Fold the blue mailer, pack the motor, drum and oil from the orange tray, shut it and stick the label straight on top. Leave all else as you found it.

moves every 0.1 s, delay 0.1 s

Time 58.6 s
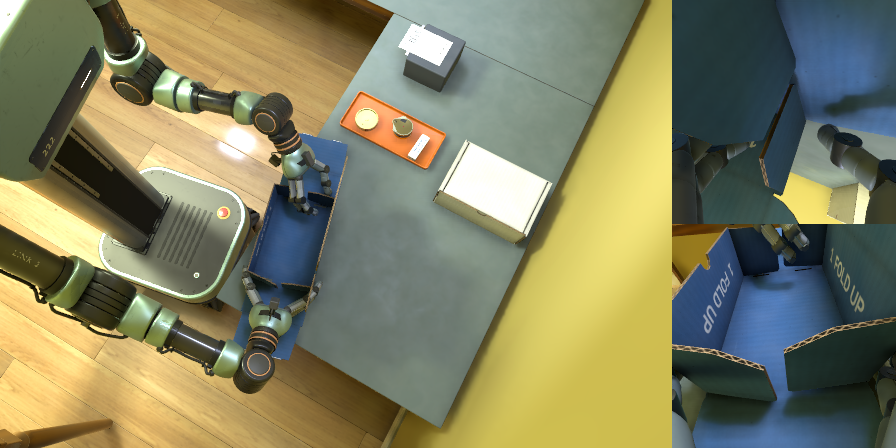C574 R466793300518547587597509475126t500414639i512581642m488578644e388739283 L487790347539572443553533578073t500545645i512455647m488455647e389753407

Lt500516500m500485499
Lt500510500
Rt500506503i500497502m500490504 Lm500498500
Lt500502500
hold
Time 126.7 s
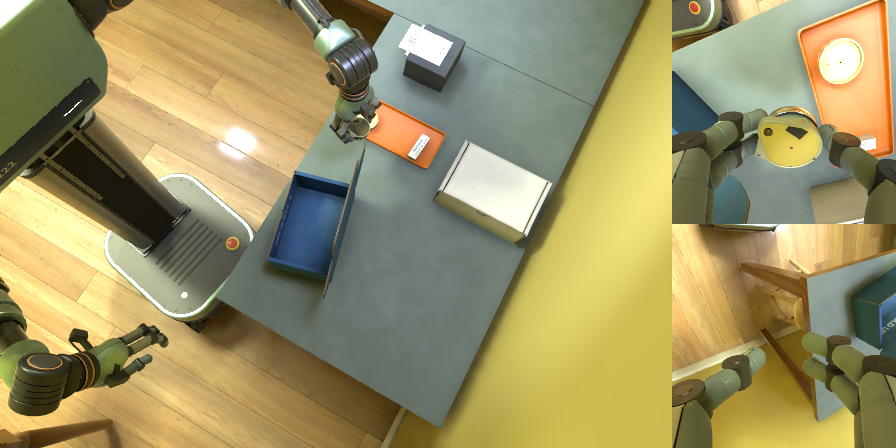C574 R409753260537590524555458573030t500476645i512523647m488523647e329736286 L506767381505600495576499565041t500536645i512479646m488477646e454700445

L462494462499473500500
L470500459499481500500
L476503458500487500500
L478505457500489500500t500488498i500505499
L477506455500489500500
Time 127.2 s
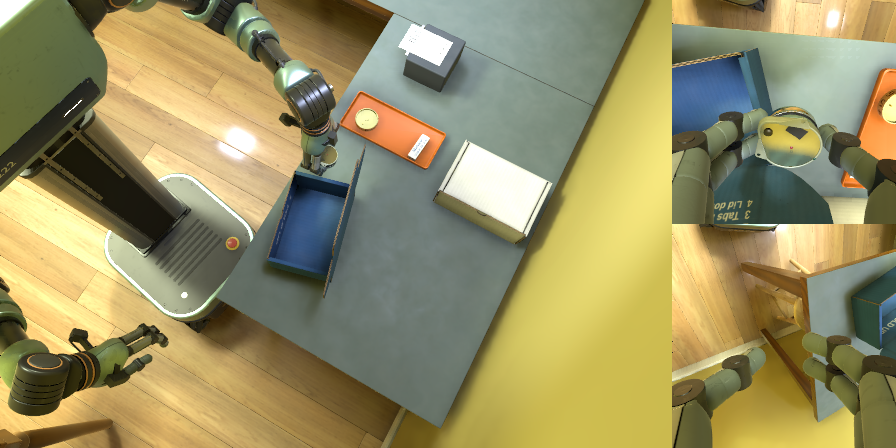C574 R409753260537590524555458573030t500476645i512523647m488523647e329736286 L488767359507600497544500590041t500536645i512479646m488477646e436728421

L475507453500489500500
L474506452500488500500
L477505458500490500500
L487502478500495500500
hold
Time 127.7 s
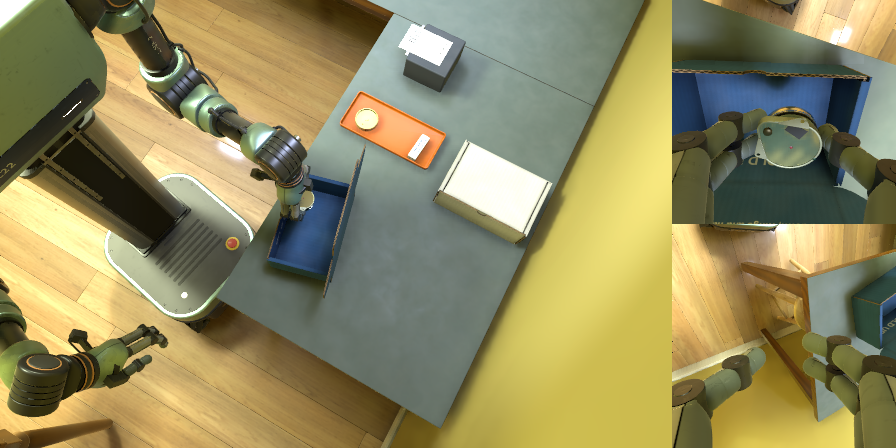C574 R409753259537590524554458573030t500476645i512523647m488523647e329736286 L476770338507600498527500596041t500536645i512479646m488476647e415737388

hold
hold
hold
hold
L500500500
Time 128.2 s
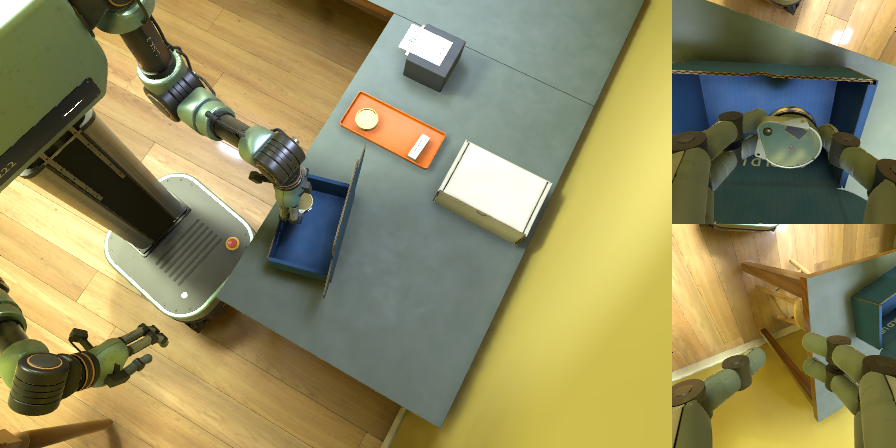C574 R409753260537590524555458573030t500476645i512523647m488523647e329735286 L476770338507600498527500596041t500536645i512479646m488476647e415737388

hold
hold
hold
L499499501
L499507501
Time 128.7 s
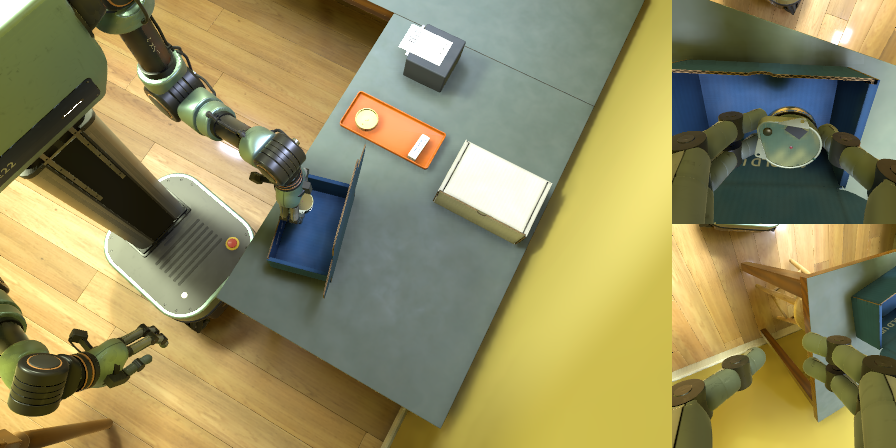C574 R409753260537590524555458573030t500476645i512523647m488523647e329735286 L477771338507600498527500596041t500536645i512479646m488476647e415737388

L500526500
L500543500
L500549500
L500541500
L499528501
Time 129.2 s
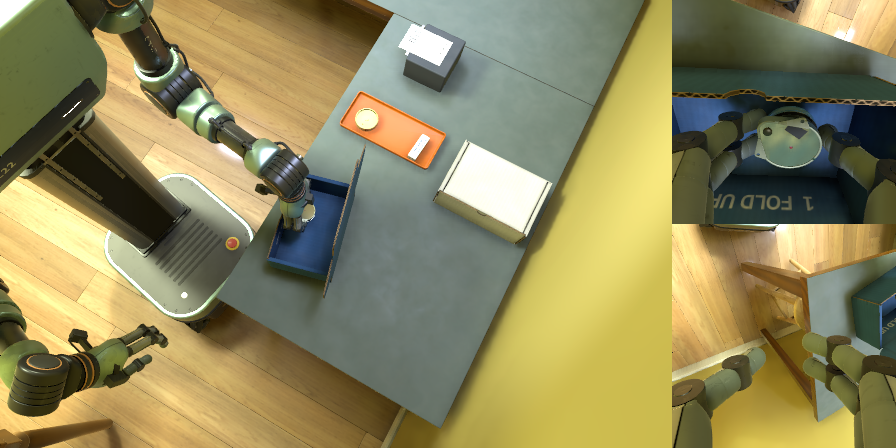C574 R409753260537590524555458573030t500476645i512523647m488523647e329736286 L477791338506600498527500596041t500536645i512479646m488476647e413737390

L499514501
hold
L499500500
L499500500
hold
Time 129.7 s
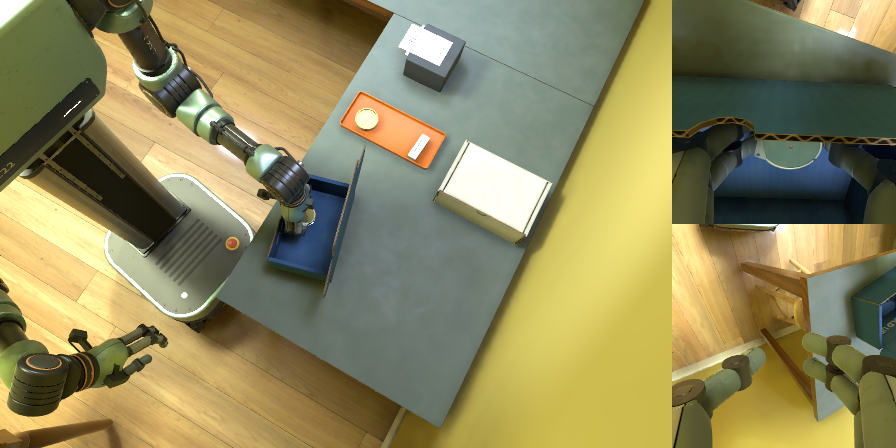C574 R409753260537590524554458573030t500476645i512523647m488523647e329735286 L477795338507600498527500596041t500536645i512478647m488477646e412737391

hold
Lt500493499i500504499m500506499
Lt500499500i500501500m500501500
Lt500501500i500499500m500499500
L500500501t500502500i500497500m500498500
Lt500503500i500496500m500496500
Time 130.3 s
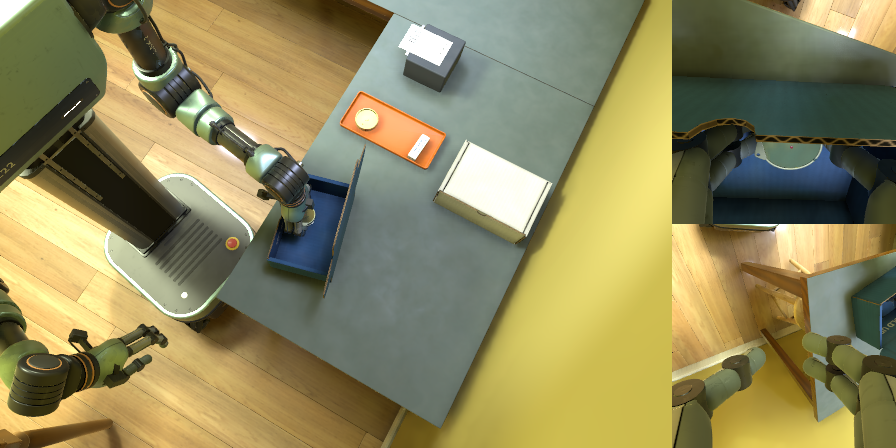C574 R409753260537590524554458573030t500476645i512523647m488523647e329736286 L477795338507600498527500596044t500537645i512477647m488475647e412737391

Lt500506500i500491500m500491500
Lt500511500i500481499m500484500
Lt500507500i500484500
Lt500501500
Lt500497500
